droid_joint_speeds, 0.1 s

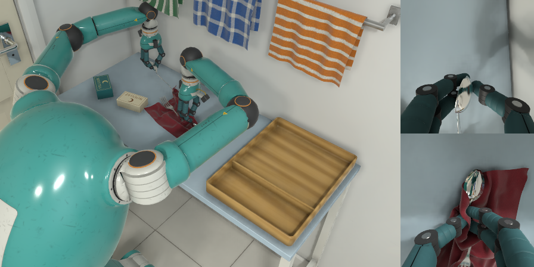R joints 120 37 -74 86 -86 91 75, 518 13 28, -6 0 -100, -100 0 6, 0, tips 0 -6 147, 12 6 147, -12 5 148. L joints 107 66 -62 68 -92 96 12, 641 319 46, 0 -1 -100, 97 -25 0, 0, tips 0 13 145, 12 -4 146, -12 0 145. Torso joints 308. Base. Camera -294 -730 966, 56 47 -68, 65 -76 1

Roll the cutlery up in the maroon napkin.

[0.00, -0.02, 0.00, -0.07, 0.00, 0.00, -0.04, 1.00, 0.000, 0.000, 0.000, 0.000, 0.000, 0.000, 0.000, 0.000, 0.000, 0.00, 0.00, 0.00, 0.00, 0.00, 0.00, 0.00, 1.00, 0.000, 0.000, 0.000, 0.000, 0.000, 0.000, 0.000, 0.000, 0.000, 0.000, 0.000, 0.000, 0.00]
